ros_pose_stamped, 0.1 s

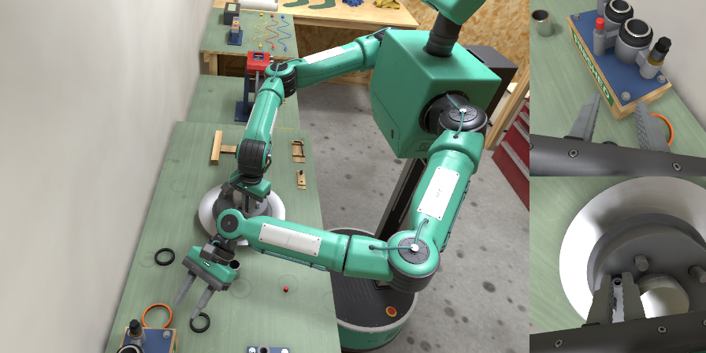R 587 179 107, -1 0 -100, 77 -64 0, 11. L 762 509 154, 54 54 -65, 71 -70 0, 41. Base. Camera 716 949 942, -16 -73 -67, -99 14 8
right_pose: {position: {x: 0.5867, y: 0.1786, z: 0.1073}, orientation: {x: 0.907, y: 0.422, z: -0.004, w: 0.001}}
right_gripper: {position: 0.0114}
left_pose: {position: {x: 0.7616, y: 0.5086, z: 0.1539}, orientation: {x: -0.837, y: -0.350, z: -0.389, w: 0.162}}
left_gripper: {position: 0.0407}
base: {forward: 0.0000, left: 0.0000, turn_left: 0.000}

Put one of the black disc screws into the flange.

right_pose: {position: {x: 0.5895, y: 0.1810, z: 0.1051}, orientation: {x: 0.986, y: 0.169, z: 0.001, w: 0.001}}
right_gripper: {position: 0.0000}
left_pose: {position: {x: 0.7625, y: 0.5089, z: 0.1529}, orientation: {x: -0.837, y: -0.350, z: -0.388, w: 0.162}}
base: {forward: 0.0001, left: 0.0001, turn_left: 0.000}
